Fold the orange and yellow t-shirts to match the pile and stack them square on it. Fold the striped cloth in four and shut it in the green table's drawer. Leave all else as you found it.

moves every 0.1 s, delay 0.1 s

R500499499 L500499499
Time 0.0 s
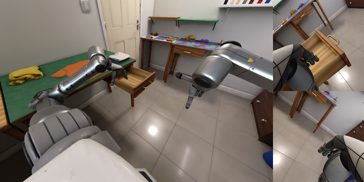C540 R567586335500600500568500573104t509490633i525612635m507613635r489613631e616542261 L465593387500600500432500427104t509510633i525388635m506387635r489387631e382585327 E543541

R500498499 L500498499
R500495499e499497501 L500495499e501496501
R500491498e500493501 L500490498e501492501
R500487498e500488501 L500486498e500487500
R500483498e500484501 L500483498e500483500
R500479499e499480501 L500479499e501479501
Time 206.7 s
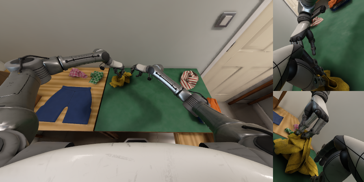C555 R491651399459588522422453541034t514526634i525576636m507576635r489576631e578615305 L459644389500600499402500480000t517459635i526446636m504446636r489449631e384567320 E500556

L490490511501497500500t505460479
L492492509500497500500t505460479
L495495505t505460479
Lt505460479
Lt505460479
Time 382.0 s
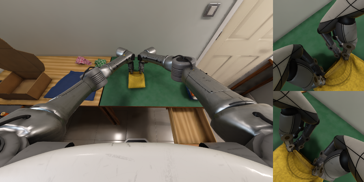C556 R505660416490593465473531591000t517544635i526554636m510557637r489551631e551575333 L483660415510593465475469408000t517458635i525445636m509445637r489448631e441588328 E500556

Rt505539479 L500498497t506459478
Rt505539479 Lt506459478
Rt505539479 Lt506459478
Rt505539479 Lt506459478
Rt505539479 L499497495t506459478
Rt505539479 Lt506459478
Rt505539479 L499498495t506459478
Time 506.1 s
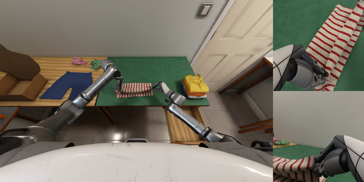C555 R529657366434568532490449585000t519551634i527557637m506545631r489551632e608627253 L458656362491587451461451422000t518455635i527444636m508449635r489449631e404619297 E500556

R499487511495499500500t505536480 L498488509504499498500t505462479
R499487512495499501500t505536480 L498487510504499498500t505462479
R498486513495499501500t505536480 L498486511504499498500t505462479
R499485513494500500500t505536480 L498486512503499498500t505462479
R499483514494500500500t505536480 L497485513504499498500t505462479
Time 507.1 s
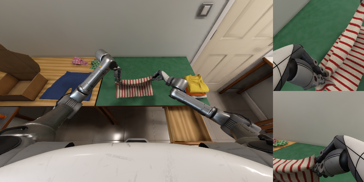C555 R528643380433572519489465593000t519551634i527558637m506545631r489551632e616613274 L457642375498593463461465415000t518455635i527444636m508449635r489449631e403614301 E500556

R498493523495500499500t505536480e500477533 L497494522504500498500t505461479
R498498526t505536480e495480533 L497499526503500498500t505461479
R498501526498500499500t505536480e492485529 L498502525503500499500t505461479
R498503521498500499500t505536480e491490523 L498504520503500499500t505461479
R499506509t505536480e493498511 L499506508501500500500t505461479
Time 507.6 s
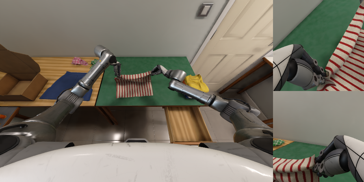C555 R527642392434574514488472595000t519551634i527558637m506545631r489551632e616603288 L456641387501595468460471413000t518455635i527444636m508449635r489449631e405610306 E500556

R500509495501501499500t505536480e495509496 L500510495499500501500t505461479
R500513483503501498500t505536480 L501514484497501502500t505461479
R501516477503501498500t505536480 L502516479497501502500t505461479
R501517477503501498500t505536480 L502517478496501502500t505461479
R500516478503501498500t505536480 L502516480495501502500t505461479
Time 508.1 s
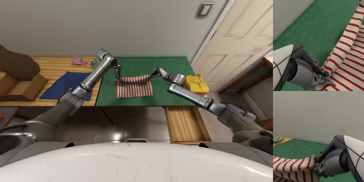C555 R528648388436575516489470595000t519551634i527558637m506545631r489551632e614608285 L456647383499594465460467414000t518455635i527444636m508449635r489449631e405611305 E500556

R500514480504501499500t505536480 L502515482495501502500t505461479
R501513481504500499500t505536480 L502513482495501502500t505461479
R501513481503500499500t505536480 L501513482495501502500t505461479
R500511482503501499500t505536480 L501512484496501502500t505461479
R499511483503501499500t505536480 L501511485496501502500t505461479
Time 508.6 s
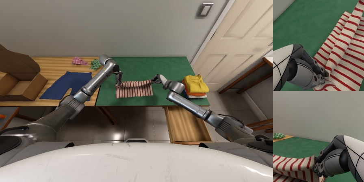C555 R528656378438575521489464593000t519551634i527558637m506545631r489551632e612618273 L457655374495590457460458418000t518455635i527444636m508449635r489449631e405615301 E500556

R500511485504501499500t505536480 L501511485496501502500t505462479
R500511485503500499500t505536480 L501511486496501502500t505462479
R501510486503500498500t505536480 L501510488497501502500t505462479
R500508488t505536480 L501508489497501502500t505462479
R500507489502501499500t505536480 L500507490t505462479
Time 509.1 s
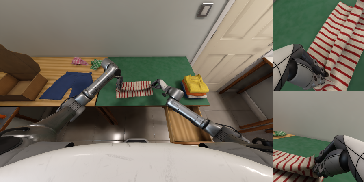C555 R529661371440576526489460591000t519551634i527558637m506545631r489551632e609624262 L458661367491587451460452422000t518455635i527444636m508449635r489449631e406618299 E500556

R500505492t505536480 L500505492498500501500t505462479
Rt505536480 L500502496499500500500t505462479
R499500498501500500500t505536480 Lt505462479
Rt505536480 Lt505462479
Rt505536480 Lt505462479
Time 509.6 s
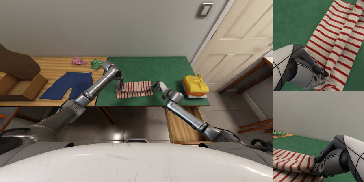C555 R529663369441575528489458590000t519551634i527558637m506545631r489551632e606627258 L458662365490586449460450423000t518454635i527444636m508449635r489449631e406619298 E500556

Rt505536480 Lt505462479
R500499499t505536480 L500500498501500500500t505462479
R501500499500501498500t505536480 L501502496503500499500t505462479
R502501499500501497500t505536480 L502504494504500498500t505462479
R502501499500502497500t505536480 L502505492505500498500t505462479
R503501499501502496500t504536480 L503505493505500498500t505462479
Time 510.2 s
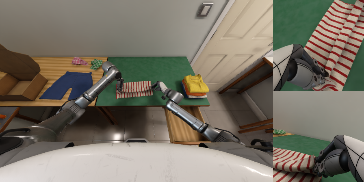C555 R529664369442576529489458590000t519551634i527558637m506545631r489551632e606628257 L458664364491587452460453422000t518455635i527444636m508449635r489449631e405620295 E500556

R503501498501502496500t504535480 L503505492505500497500t505462479
R503501498501501496500t504535480 L503504493505500497500t505462479
R503501499500501497500t504535480 L502504493504500498500t505462479
R501501499500501498500t504535480 L502503496503500499500t505461479
R500500499t504535480 Lt505461479
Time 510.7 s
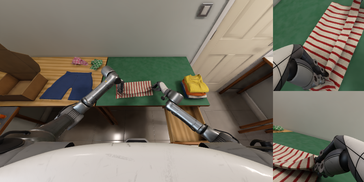C555 R531665369448580531489458590000t519551634i527558637m506545631r489551632e605629256 L460666361495591460458461418000t518455635i527444636m508449635r489449631e404624289 E500556

Rt504535480 Lt505461479
Rt504535480 Lt505461479
Rt504535480 Lt505461479
Rt504535480 Lt505461479
Rt504535480 Lt505461479
Rt504535480 Lt505462479i492524488
Rt502524487i494483493m500504501r500505500 Lt503472486i495516493m498505496r500495500
Rt499499497i497499498m501512503r500514501 Lt500496496i498499498m499491500r500486501
Rt496480500i500512499m501523504r500519501 Lt497515500i499485500m499481501r500481501
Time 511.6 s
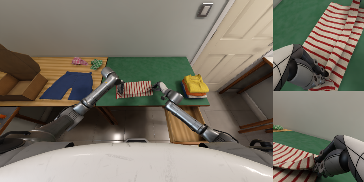C555 R531665369449580531489458590000t519551634i526559637m506546631r489552631e604629255 L461667361495592461458462418000t518454634i528444636m508448635r489448631e403624288 E500556

Rt496479501i500515499r500512499 Lt497519500i498481500m499480501r500488499
Rt496476501i499514498m500513502r500509499 Lt497519501i498484499m499486500r500491499
Rt498490500i499506499m500509501r500506499 Lt499507500i498495499m499495499r500494500
Rt500497500i500500499r500504500 Lr500496500
R500499499i500499500
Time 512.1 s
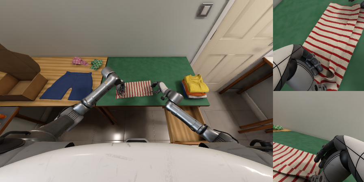C555 R531665369449580531489458590030t515526634i525575635m506569635r489573631e604629255 L461667361495592461458462418032t515473634i525425635m506426635r489427631e403624288 E500556

R500499498499500499500t500501500 L499498498501500499500
R500498497498500499500t500501500 L499498496503500498500
R500497496497500499500 L498498495504500498500
R501497496497500500500 L498498495504500498500
R501498496497500500500 L498497496503500498500
